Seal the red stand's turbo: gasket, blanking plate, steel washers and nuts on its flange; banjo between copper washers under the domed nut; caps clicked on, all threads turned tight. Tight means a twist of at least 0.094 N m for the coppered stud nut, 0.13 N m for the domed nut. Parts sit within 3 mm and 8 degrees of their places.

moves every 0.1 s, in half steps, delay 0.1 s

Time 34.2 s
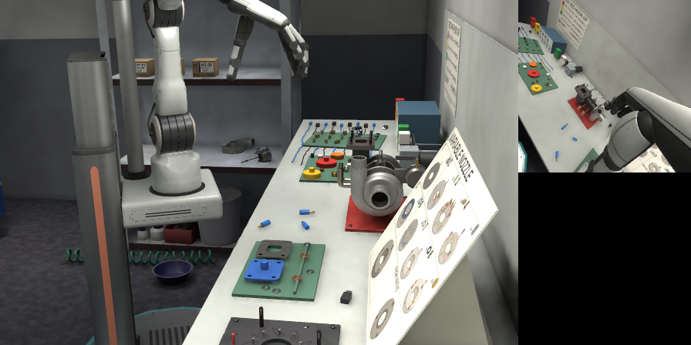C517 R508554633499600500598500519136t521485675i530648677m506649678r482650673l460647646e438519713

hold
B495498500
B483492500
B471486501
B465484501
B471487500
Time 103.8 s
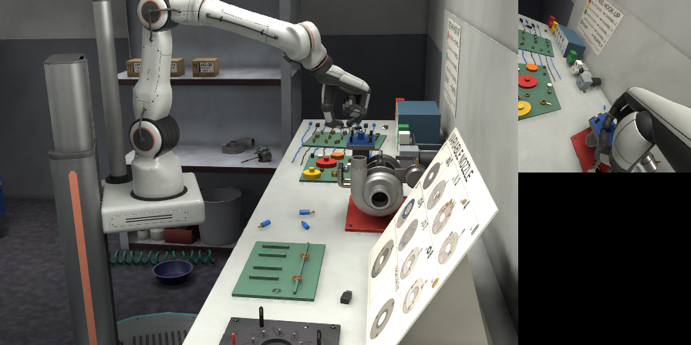C517 R563603680504600501590496543001t524550655i526582657m509563592r486560582l469559574e437520699

R520502526504490498500
R508500510504496498500
Ri500497499
Rt500503499i500498500m500500502r499500501l501499501
Ri500498499m500500503r500499502l501499502
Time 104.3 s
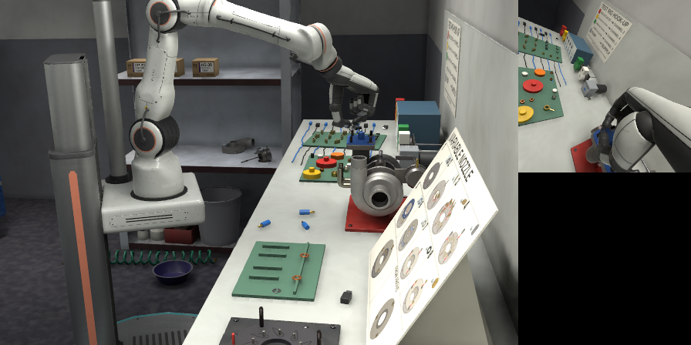C517 R567604685505600503587495549001t524550655i526582657m509563592r486560582l469559574e443521697

Rm500499503l501499502
Rm500499503r500500502l501499502
hold
R498500498
hold
hold
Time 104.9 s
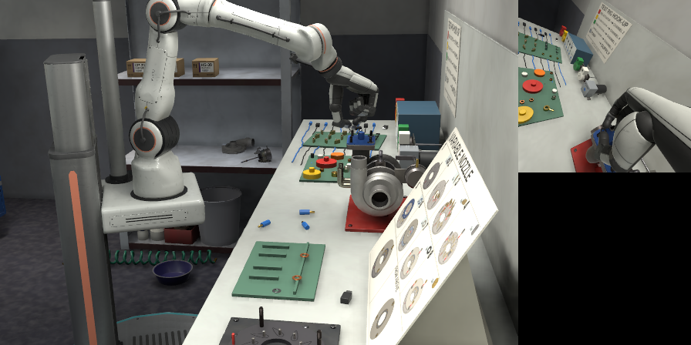C517 R567604685505600503587494549000t524550655i525582657m509562596r486559585l470557577e443521697

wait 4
R498504500
R498508500
R500508500
R502506500
R502506500
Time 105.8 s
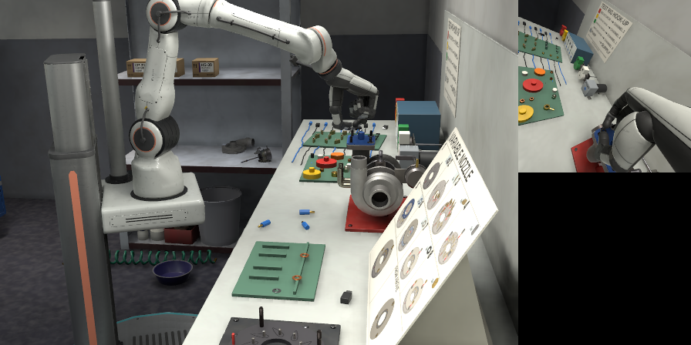C517 R568605685505600503587494549000t524550655i525582657m509562596r486559585l470557577e444521697

R500506500
R498506500
R498508500
R498510500
R498512500
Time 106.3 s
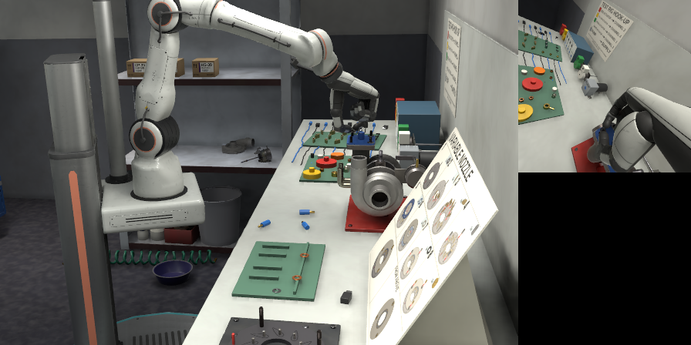C517 R568608685505600503587494549000t524551655i525582657m509562596r486559585l470557577e444521697

R498510500
R498506500
R498502500
hold
hold
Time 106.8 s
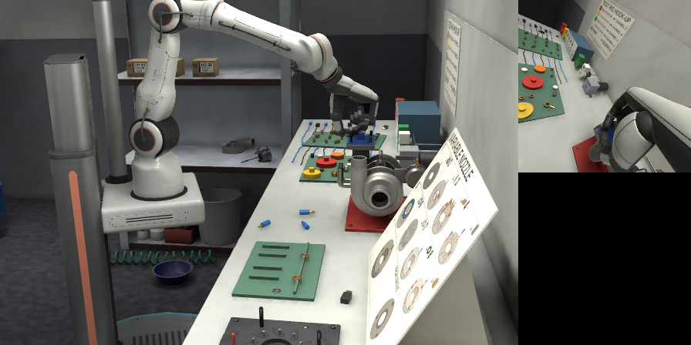C517 R568610685505600503587494549000t524551655i525582657m509562596r486559585l470557577e445521696

Rt500502499i500498499
Rt500501500i500499500
Rt500499500i500501500
Rt500498500i500502500
Rt500497500i500503500
Rt500496500i499505500m500500503r500500503l500499502
Rm500501505r500497505l500498504
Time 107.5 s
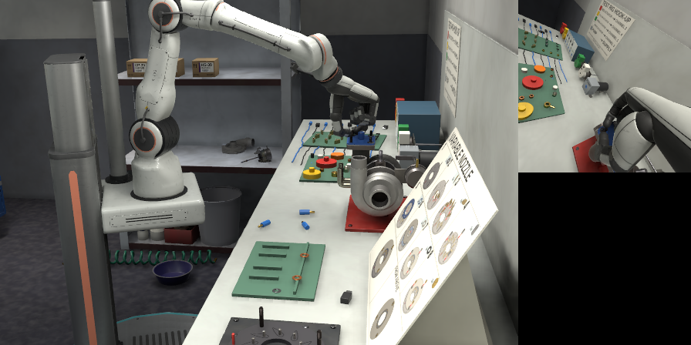C517 R568610685505600503587494549003t524549655i525584657m509562596r486559585l470557577e445521696

Rm499501505r500497505l501498504
Rm499500503r500499504l500500502
Rm500500503r500500503l501500502
R498496500i500499499m500500503l500500502
R498486500m500500503r500500502l500500502
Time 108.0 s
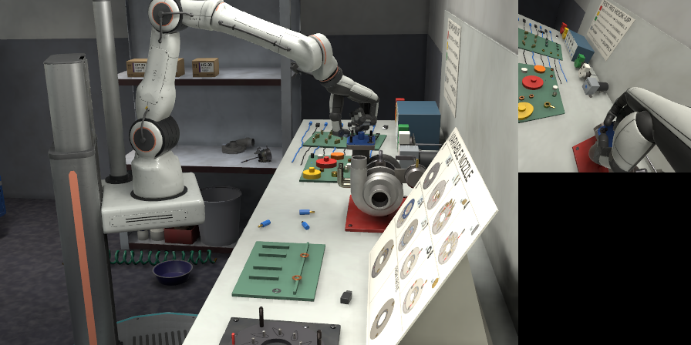C517 R568610685505600503587494549009t524546655i525589657m509562603r486557592l470555582e445521696

R496472496l500501502
R488456480
R478450456m500500501
R465468420
R455494394
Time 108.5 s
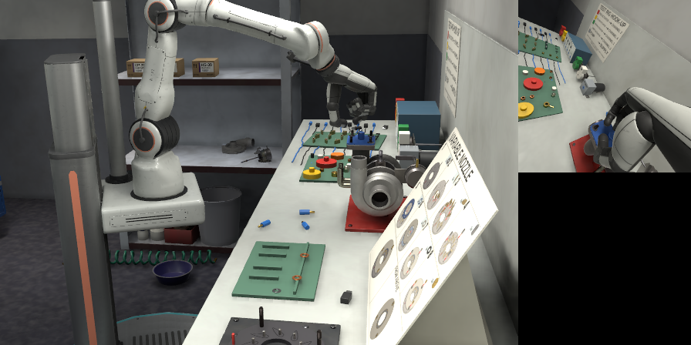C517 R563601676505600503587494549008t524546655i525588657m509562605r486557594l470556585e441521696

R449514384
R449524380500502502500
R451532382500508502500
R451536384500514502500
R451538386498522502500
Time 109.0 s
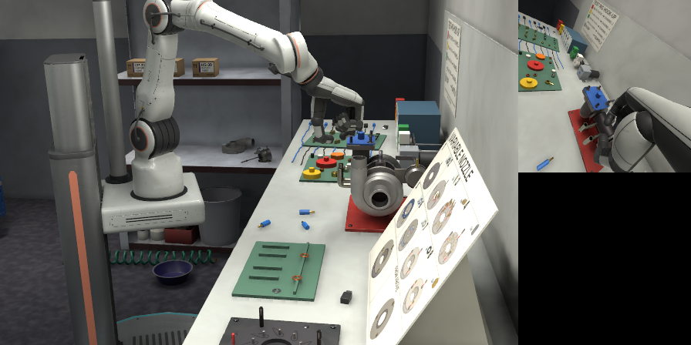C517 R550607645506600504589493544008t524546655i525588657m509561605r486557594l470556585e443522688

R451542386498532504500
R451544388498538502500
R451544388498540502500
R451544390498542502500
R453546390496544500500
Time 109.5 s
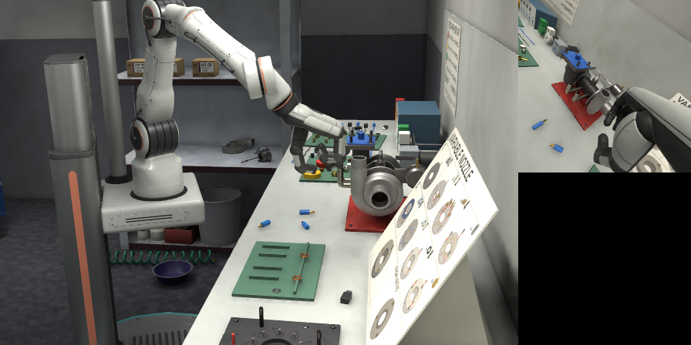C517 R537618614505600503599494512008t524546655i525588657m509561605r486557594l470556585e442523681

R453546390496546500500
R453548388496548502500
R455548390496548502500
R455548392496546500500
R453548392496546500500
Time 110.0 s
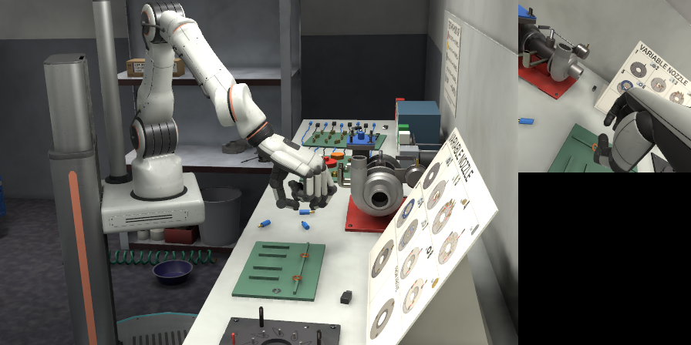C517 R526630587505600501596495473008t524546655i525588657m509561605r486557594l470556585e442525674

R453550390496546500500
R455550392496542502500
R455550392496540502500
R457550394496536500500
R459548402494532500500
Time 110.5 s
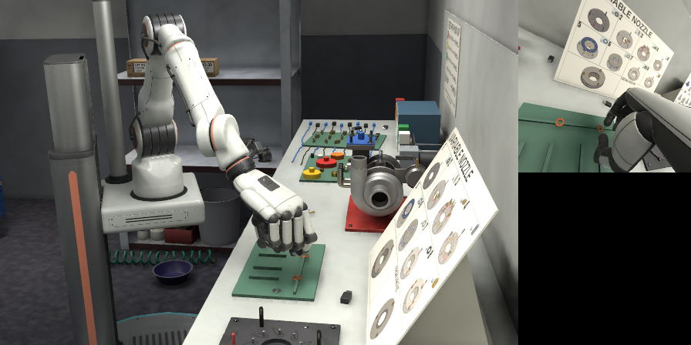C517 R513643558504600499579496439008t524546655i525588656m509561605r486557594l470556585e444532661

R469536426494522502500
R482522452496514502500
R492510476
R496504490
hold
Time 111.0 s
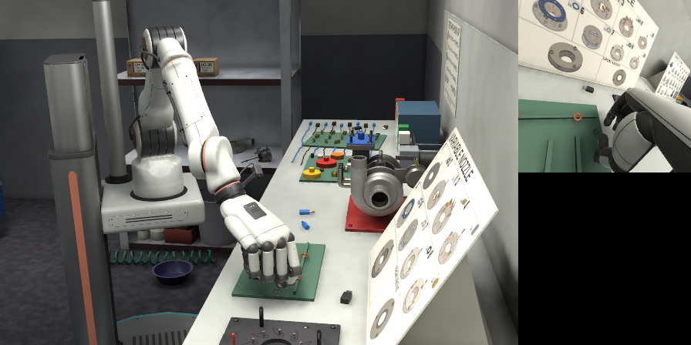C517 R507651543504600497569496428008t524546655i525588656m509561605r486557594l470556585e446539651

R500500502498502500500
hold
R500498502
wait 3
R502498504
hold
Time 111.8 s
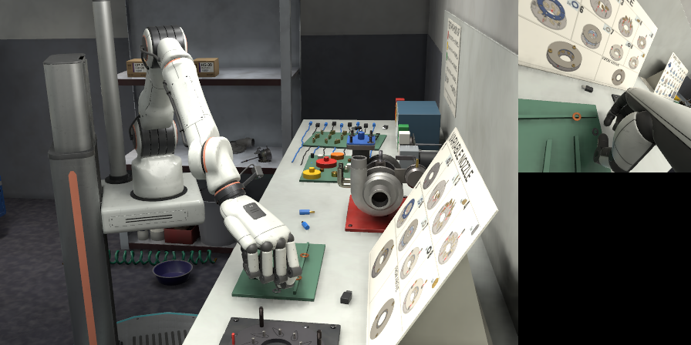C517 R507651543504600496569495427008t524546655i525588656m509561605r486557594l470556585e446539651

hold
hold
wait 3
R506510508
R512524512
R512526510
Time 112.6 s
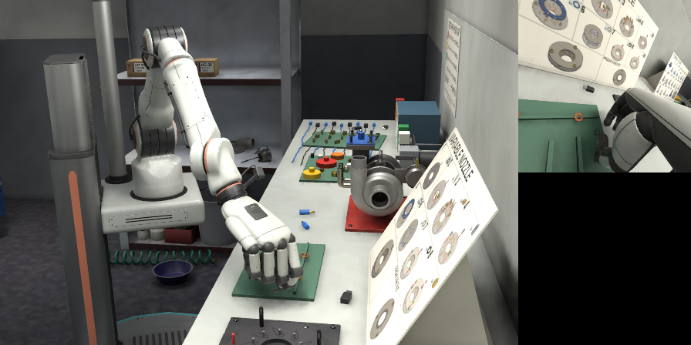C517 R508653544504600497569495427008t524546655i525588656m509561605r486557594l470556585e446539651

R506518504
R500508502
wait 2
Rt500502501i500497500
Rt500504501i500495500
hold
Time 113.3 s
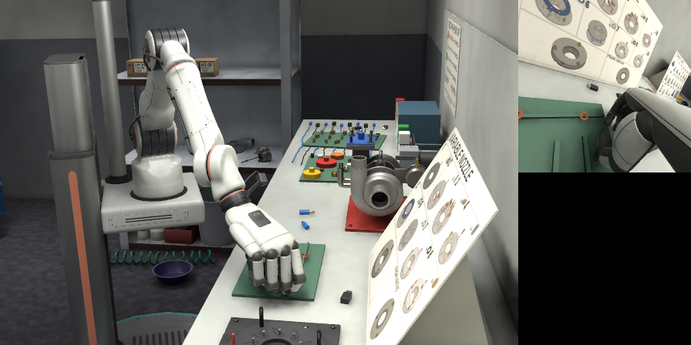C517 R509656544503600497569495427007t524546654i525588656m509561605r486557594l470556585e447540650

Ri500495500
Rt500503500i501495500
Rt500503500i501495500
Rt500504500i501495500
Rt500499500i500499500
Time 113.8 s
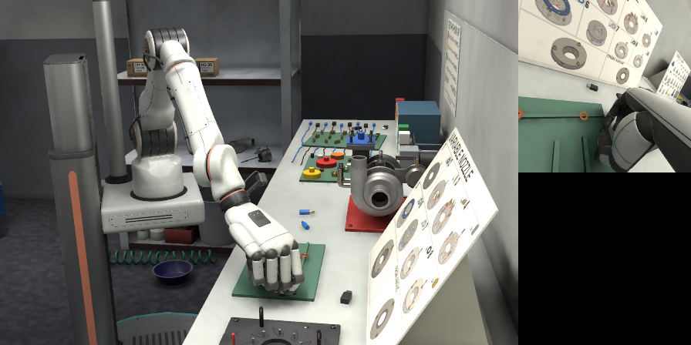C517 R509656544504600496568495427001t524549655i526581657m509562605r486557594l470556585e447540650

Rt500502498i500498498m500500498r500501498l501500499
Rt500503498i500497498m500499495r500500496l501500496
R500502504r500500496
R500498504i501496499m500500495r500500496l501500496
R500494504t501504499m500500495r500500496l501501496
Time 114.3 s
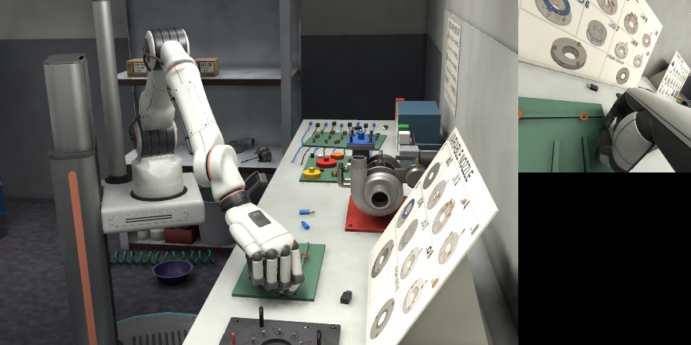C517 R509656544504600496568495427001t524549654i526581656m509561601r486557590l470556581e447540650

R500488502
R500484500m500500496r499501496l500501497
R498484502t500503499i500497498m500501497l500501497
R500486502t500502499r499502498l500501499
Rm500501501r500502500
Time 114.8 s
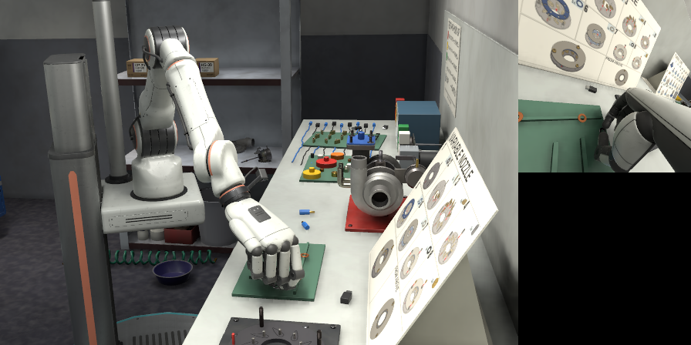C517 R509653545504600496569495427001t524549655i526581657m509562594r486557584l470558576e447539651

R500496502i500498499r500501501l500499501
Rm500500502
hold
R500496504
R508488520
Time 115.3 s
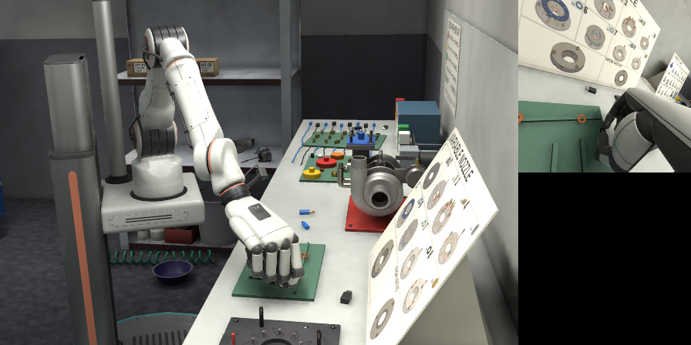C517 R509652545503600496569495427001t524549654i526581657m509562596r486558585l469557577e447539651

R518474542
R529458570
R537450588
R543444600
R543444604500502500500t500503499i500497499
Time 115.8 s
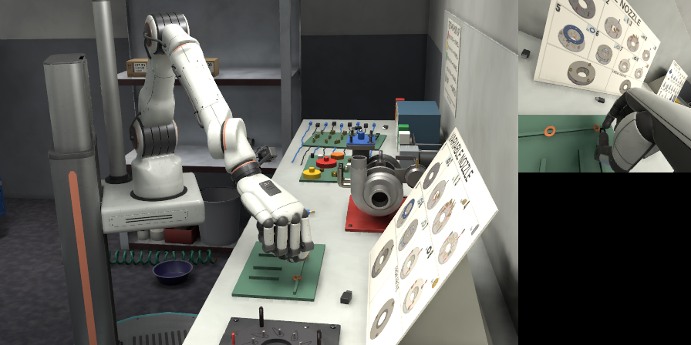C517 R516643560504600496568494427001t524549654i526581657m509562596r486559585l469557577e446532662

R543444606t500504499m500501499l501501500
R545446606502502502500i501496498m500501498r500501499l501501499
R545446606i501495498m500501497r500501498l501501498
R545448606r500501497
R545448606502502500500t501505498m500500498
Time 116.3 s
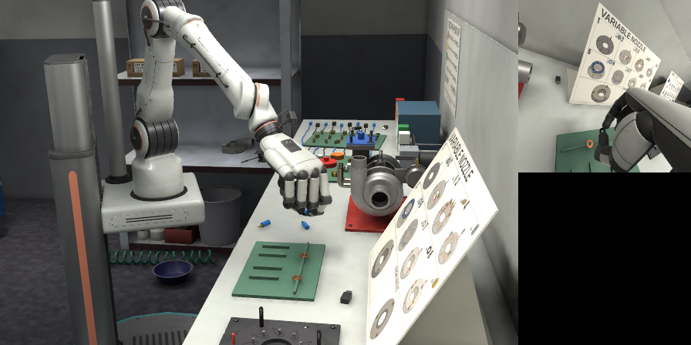C517 R529628588504600495567494426002t524549655i526580657m509563593r486559583l470558576e441523683

R547450608l500500499
R545452608
R547454610502502502500
R547454610
R547458610
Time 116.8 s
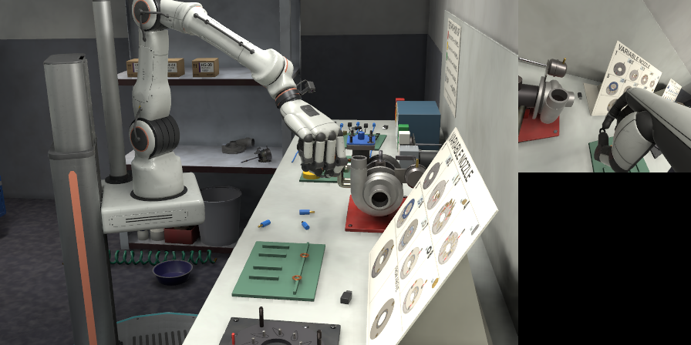C517 R542614619503600494565493424002t524549655i526580657m509563592r486560582l469558574e433519699

R547460612504502500500
R549464612
R549466612
R549472612502500502500
R547480610
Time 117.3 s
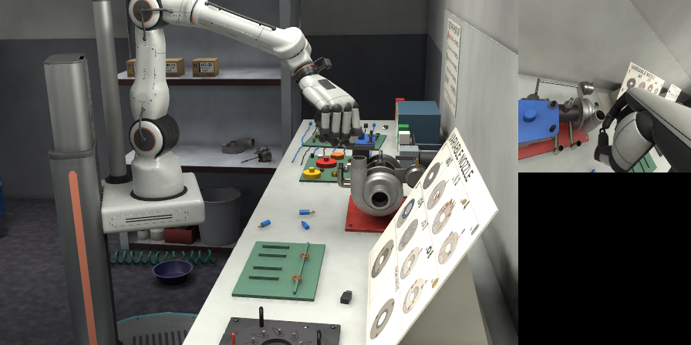C517 R554606646503600494564493424002t524549655i526580657m509563592r486560582l469558574e431519702

R545488604502500500500
R533494580
R522498550502500500500
R510502524
R504500510
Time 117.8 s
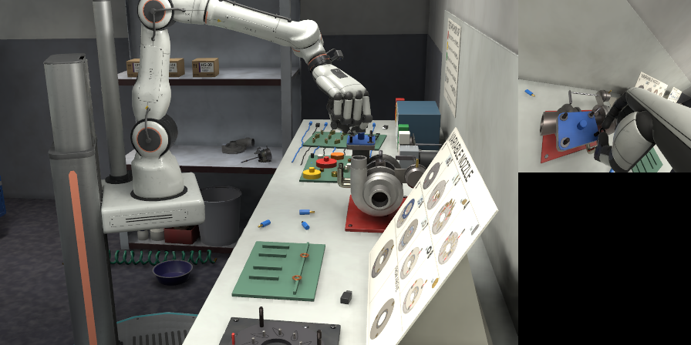C517 R564604667503600494564494423002t524549655i526580657m509563592r486560582l469558574e436519702

R500498504t500504499i501496498
Rt500503499i501497498m500500502r499500501l501500501
Rm500500503r499500502l501500502
Rm500500503r500499503l501499502
Rm500499502l501499502
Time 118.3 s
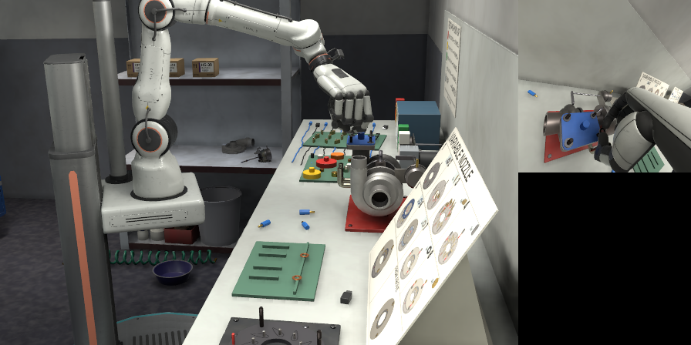C517 R564604668503600495564494423002t524549655i526580657m509563594r486559584l469558576e436519702

hold
R498500498
hold
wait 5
R498502500i500497499m500500501r500500501l500500501
R498506498
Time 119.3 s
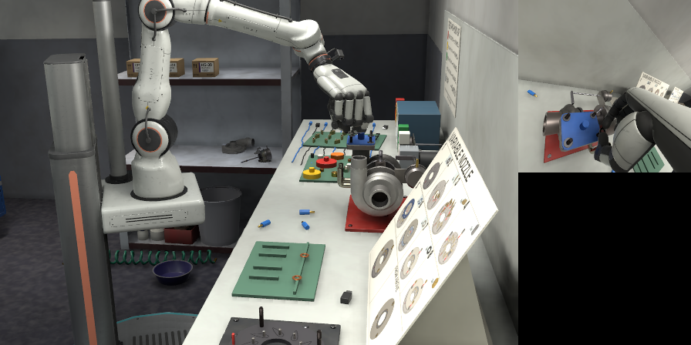C517 R564604667503600495564494423001t524549655i526580657m509562595r486559585l470557577e436519702

R498508498
R498506498
R498506496
R498506496
R498506498
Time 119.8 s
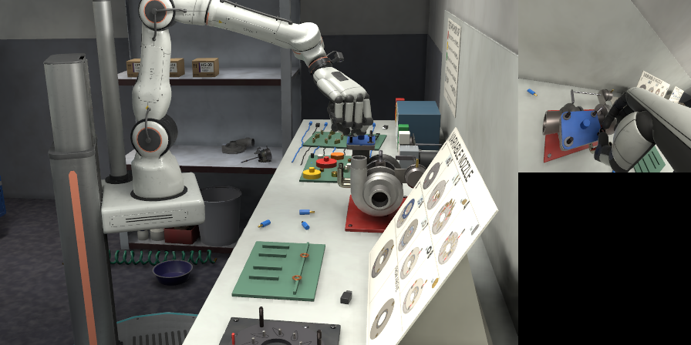C517 R564606667503600495564494423001t524549655i526580657m509562596r486559586l469557578e436519702

R498508500
R498510500
R500512502
R500510500
R498508500
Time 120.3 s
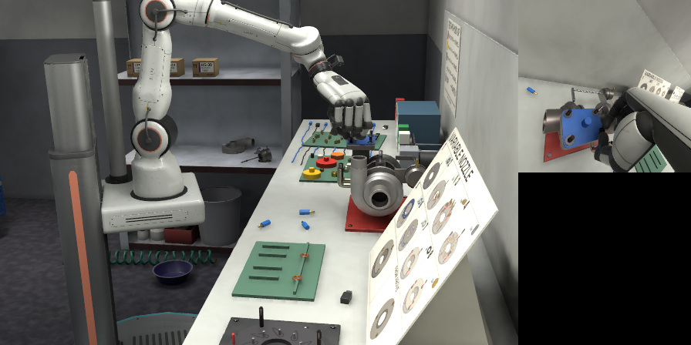C517 R564608667503600495564494423001t524549655i526580657m509562596r486559586l469557578e437520702

R498504500
hold
hold
Ri500498499
Rt500501500i500499500
Rt500499500i500501500
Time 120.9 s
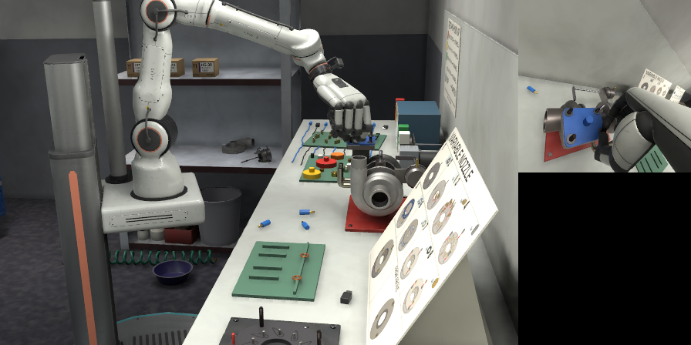C517 R564610667503600495564494423001t524549655i526580657m509562596r486559586l469557578e437520702

Rt500498500
Rt500497500i500503500
Rt500496500i499507500m500500503r500500503l500500502
Rt500499499i499506499
Rm500500503r500500503l500500502
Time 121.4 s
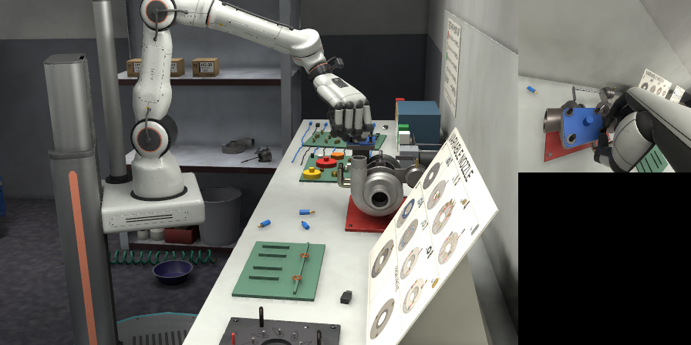C517 R564610667503600495564494423006t524546655i526584657m509562597r486559587l469557579e437520702

Rm499500503r500500503l500500502
Rm499500503l501500502
R498496500m500500503r500500503l501500502
R498486500i500499500m500500503r500499502l501500502
R498472504m500500503l500499502
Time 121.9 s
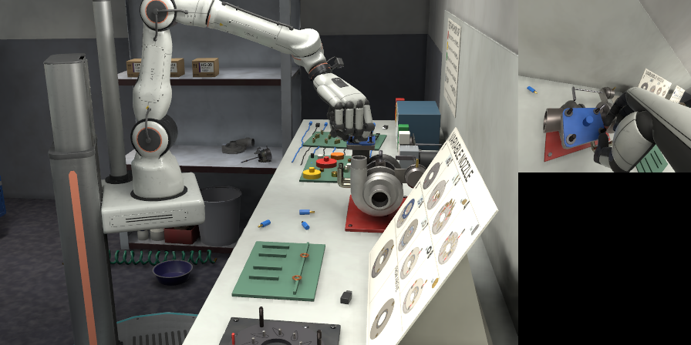C517 R564609667503600495564494423007t524546654i525588656m509561602r486558592l470557583e437520702

R498456520r500499501
R502448542
R507466576m500501501l501500501
R513494606
R515516622500502500500
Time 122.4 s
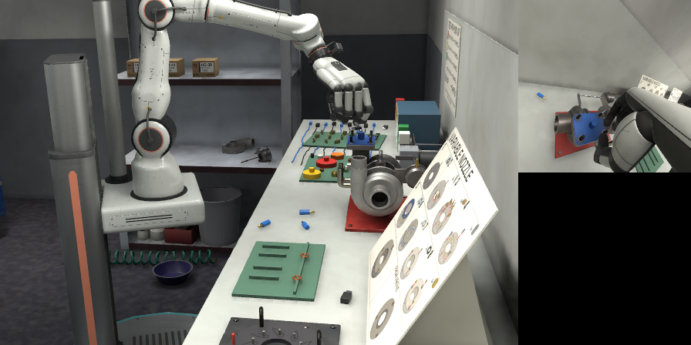C517 R565600679503600495564494423007t524546654i525588657m509562605r486557594l470556585e435519703

R515528622
R515538620
R515542618502500502500
R515546616
R515548614
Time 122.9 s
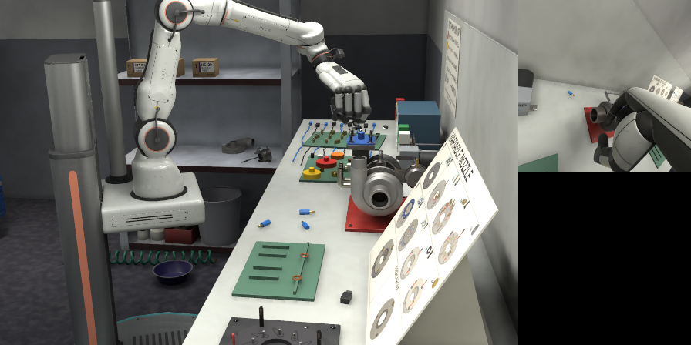C517 R569609712503600494562493422007t524546654i525587657m509562605r486557594l470556585e445521709

R515550614502500500500
R515550614
R515552610
R515554608502502500500
R515556608
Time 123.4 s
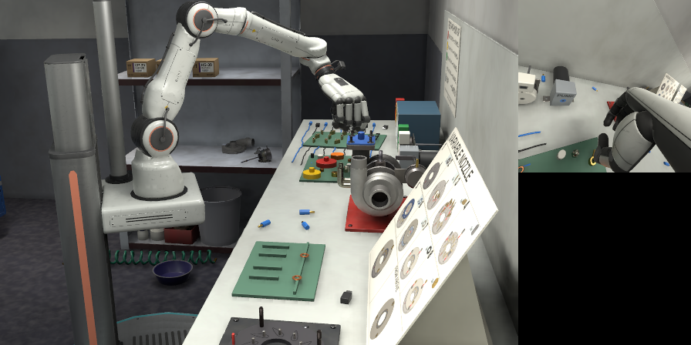C517 R575624745503600493561493421007t524546654i525587657m509562605r486557594l470556585e463530724

R515560608
R515560606
R515562604
R513562598
R513562588
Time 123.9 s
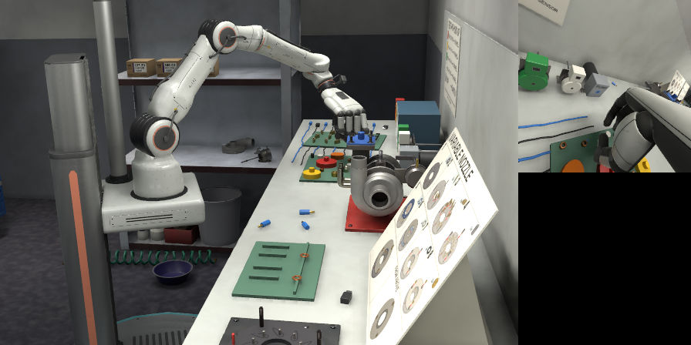C517 R579639772503600493561493421007t524546654i525587657m509562605r486557594l470556585e473542739

R509550562504500498500
R506536536
R502516514
R500506504502500500500
hold
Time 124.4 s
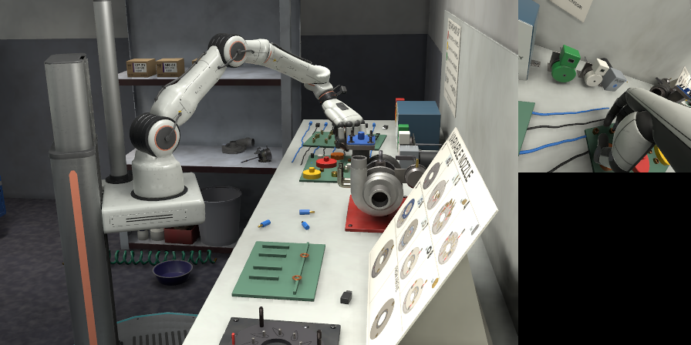C517 R581650785504600494561493421007t524546654i525587657m509562605r486557594l470556585e479553749

hold
hold
hold
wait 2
R500496496
hold
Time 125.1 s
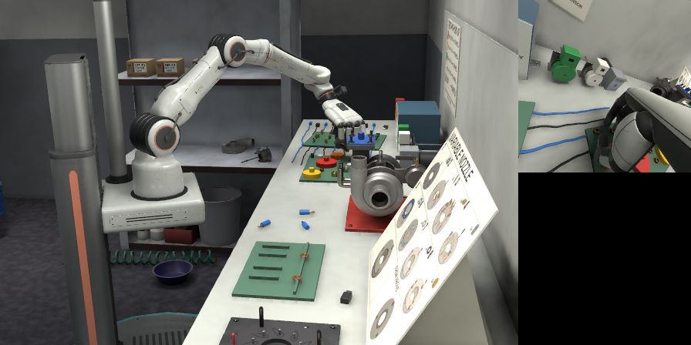C517 R581650785503600494561493421007t524546654i525587657m509562605r486557594l470556585e479553749

hold
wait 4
R506512504
R514524508500502500500
R512526506
R504518500
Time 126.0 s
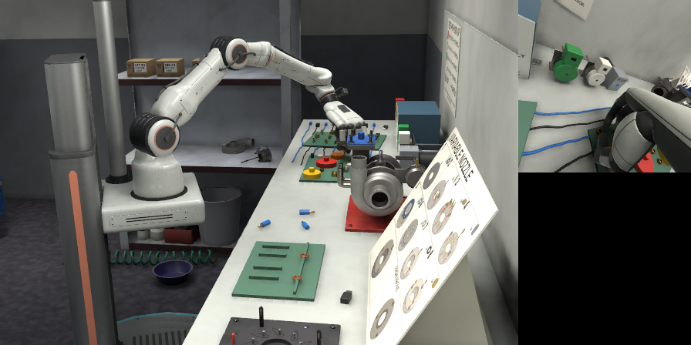C517 R583654786503600494560493420007t524546654i525587657m509562605r486557594l470556585e482558750

R498508496
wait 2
Rt500500501
R498500498t500502501i500497500
Rt500504501i500495500
Ri501495500
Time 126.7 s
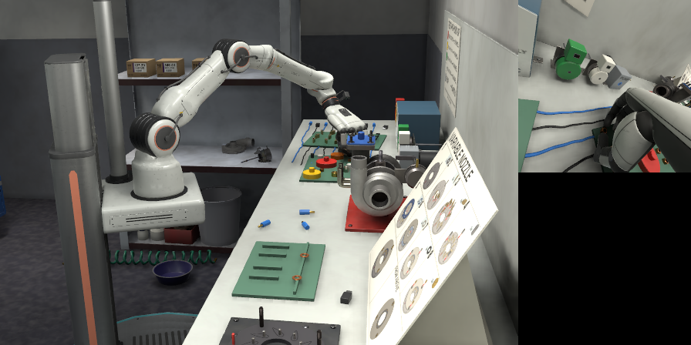C517 R583655786503600494560493420006t524547654i525587657m509562605r486557594l470556585e482558750

Rt500504500i501495500
Rt500503500i501495500
Rt500503500i500498500
Rt500500499i500498499m500500499l500500499
Rt500502498i500497498m500500496r500500496l500500496
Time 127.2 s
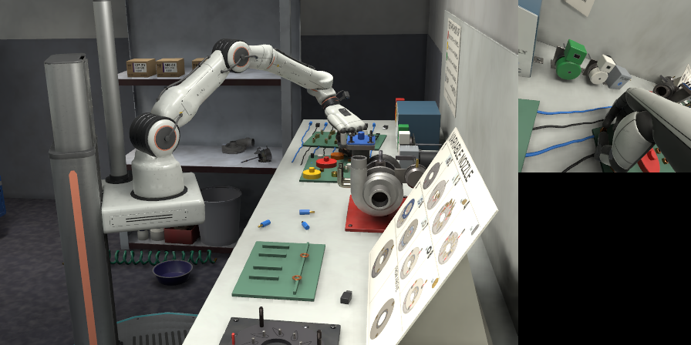C517 R583655786503600494560493420001t524550655i526581657m509562605r486557594l470556585e482558750

Rt501502498m500500495l501500496
Rt501504499i501496499m500500495r500500496l501501496
Rm500500496r500500496l501501496
Rm500500496r499500496
Rm500500496r499501496l500501497
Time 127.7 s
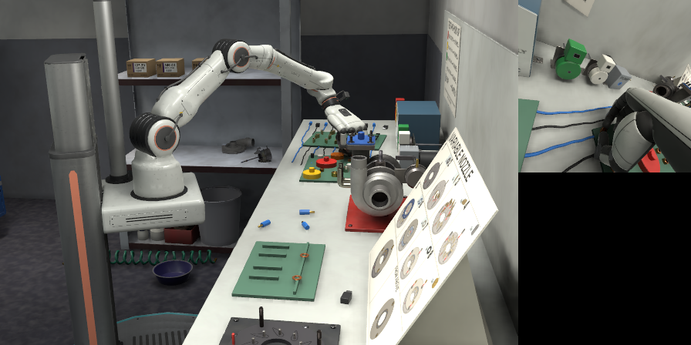C517 R583655786503600494560493420000t525550654i526580657m509562599r486557588l470557579e482558750

Rm500500496r500501496l500501497
Ri500497498m500500496r500501497l500501497
hold
Rm500501498r499502498
hold
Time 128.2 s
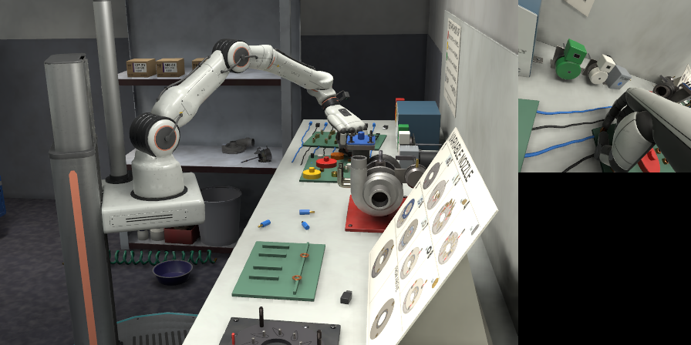C517 R583655786503600494560493420000t525550654i526580656m509562593r486558583l470558575e482558750

R500496498
R500492498
R500486498
R498480498
R498482498
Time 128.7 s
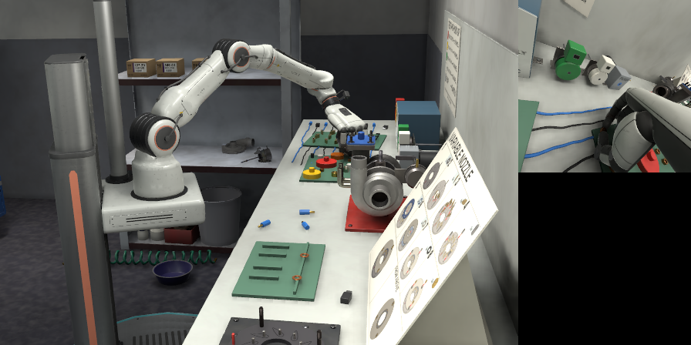C517 R583654786503600494560493420000t525550654i526580656m509563592r486559582l469558574e482557750

R498486498
hold
hold
hold
R496482478
